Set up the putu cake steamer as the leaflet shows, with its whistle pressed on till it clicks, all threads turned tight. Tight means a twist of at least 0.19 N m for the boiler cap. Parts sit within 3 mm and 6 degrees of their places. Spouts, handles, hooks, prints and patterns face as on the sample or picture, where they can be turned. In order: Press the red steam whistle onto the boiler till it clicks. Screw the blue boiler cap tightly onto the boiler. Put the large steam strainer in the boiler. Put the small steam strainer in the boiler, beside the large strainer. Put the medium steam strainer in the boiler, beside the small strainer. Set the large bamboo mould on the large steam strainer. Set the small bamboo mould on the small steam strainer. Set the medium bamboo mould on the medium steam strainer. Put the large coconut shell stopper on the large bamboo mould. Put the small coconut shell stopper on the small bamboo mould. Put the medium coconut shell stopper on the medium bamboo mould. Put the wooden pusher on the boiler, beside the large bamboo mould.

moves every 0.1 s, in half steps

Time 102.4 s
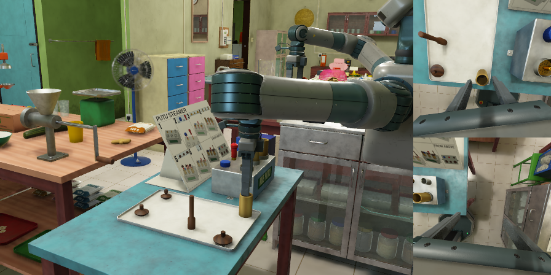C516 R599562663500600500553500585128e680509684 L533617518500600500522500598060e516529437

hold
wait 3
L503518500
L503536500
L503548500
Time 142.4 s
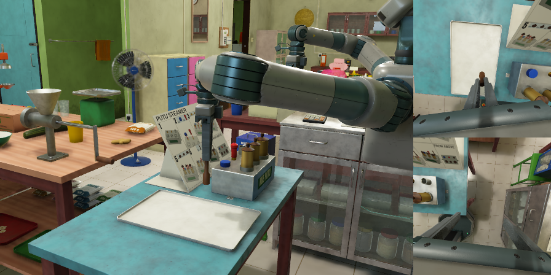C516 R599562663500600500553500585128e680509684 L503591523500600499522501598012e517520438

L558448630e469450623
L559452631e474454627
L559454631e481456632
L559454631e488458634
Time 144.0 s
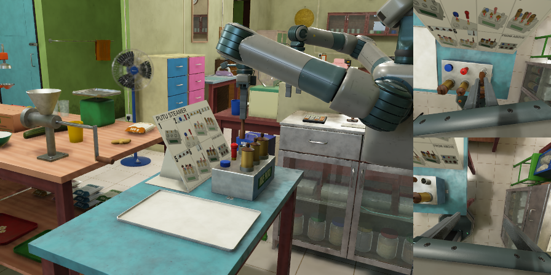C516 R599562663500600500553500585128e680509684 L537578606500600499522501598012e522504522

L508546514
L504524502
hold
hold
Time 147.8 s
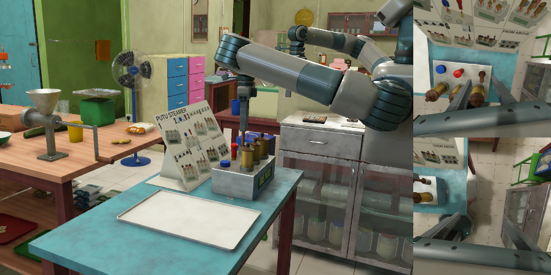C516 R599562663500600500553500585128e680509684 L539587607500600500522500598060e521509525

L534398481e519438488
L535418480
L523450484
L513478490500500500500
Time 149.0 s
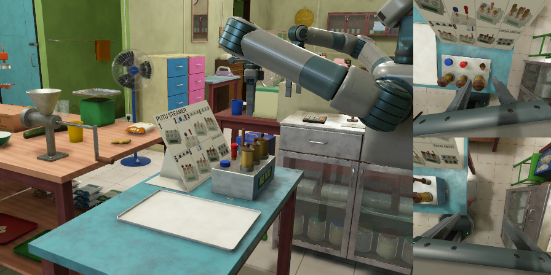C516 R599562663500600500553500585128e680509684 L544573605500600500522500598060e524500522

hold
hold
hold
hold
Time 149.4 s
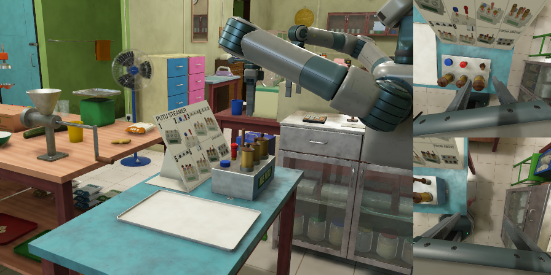C516 R599562663500600500553500585128e680509684 L544573605500600500522500598060e524500522

done
